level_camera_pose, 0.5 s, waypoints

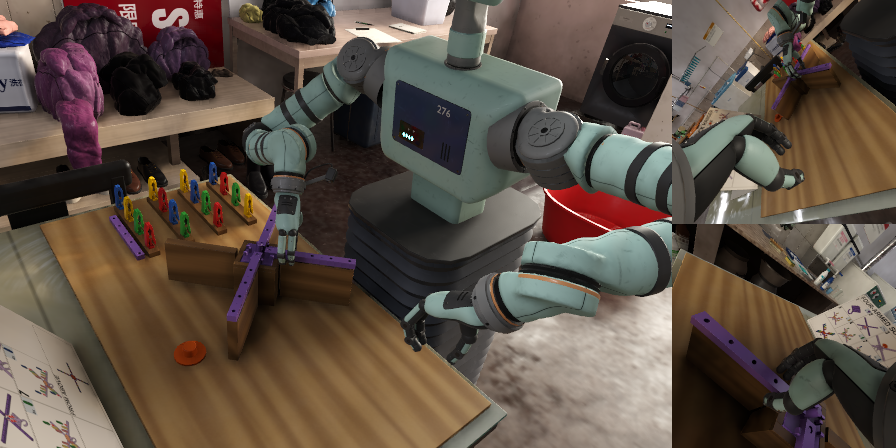R -31 587 766, 7 100 -1, -12 0 -99, 30, tips 13 18 105, 17 61 106, 3 60 105. L 174 476 446, 0 100 0, 85 0 -53, 31, tips 12 -18 104, 18 -61 105, 4 -62 105. Base. Camera 703, 5 55 83, 100 -9 0
R492647442507600499488500401030t500500500i500500500m500500500 L544619362500600500585500447031t500500500i500500500m500500500 B500500500

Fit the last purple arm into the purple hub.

R492644442508600499488500401031t500501500i500500499m500501500 L544619361500600500586500448031i500501500m500500501
